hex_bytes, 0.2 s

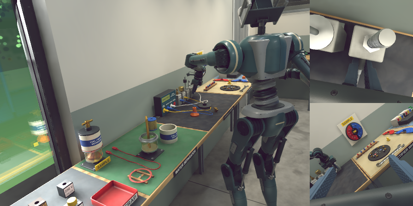R 810 378 1644, -58 7 81, 78 34 53, 110. L 273 519 1810, -27 94 18, 56 1 83, 14. Base. Camera 567, -3 31 95, 100 10 0

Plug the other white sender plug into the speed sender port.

800800800800800800000800800800800800800FF2800800800
